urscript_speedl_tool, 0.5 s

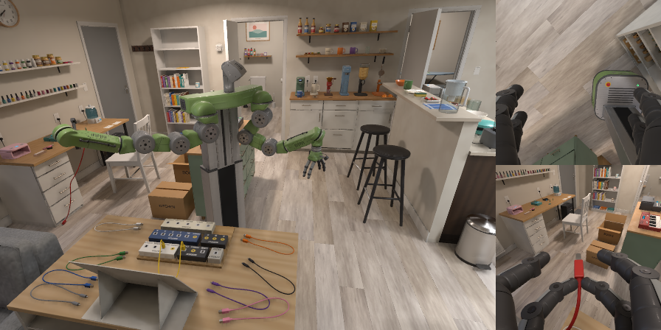R -837 438 1290, -30 38 88, 95 0 32, 56, tips 18 -41 147, 18 31 150, -18 10 146, -18 -8 145. L 393 792 1543, 0 100 0, -79 0 -61, 126, tips 18 74 147, 18 -74 147, -18 -74 147, -18 74 147. Base. Camera 1775, -2 43 90, 100 4 0

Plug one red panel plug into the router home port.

speedl(in_tool([0.000, 0.000, 0.000, 0.00, 0.00, 0.00]), a=5) # right
rq_move(142) # right
set_thumb([0.000, 0.000, 0.000]) # right
set_index([0.000, 0.000, 0.000]) # right
set_middle([0.000, 0.000, 0.000]) # right
set_ring([0.000, 0.000, 0.000]) # right
speedl(in_tool([0.000, 0.000, 0.000, 0.00, 0.00, 0.00]), a=5) # left
rq_move(0) # left
set_thumb([0.000, 0.000, 0.000]) # left
set_index([0.000, 0.000, 0.000]) # left
set_middle([0.000, 0.000, 0.000]) # left
set_ring([0.000, 0.000, 0.000]) # left
set_base([0.000, 0.000, 0.000])
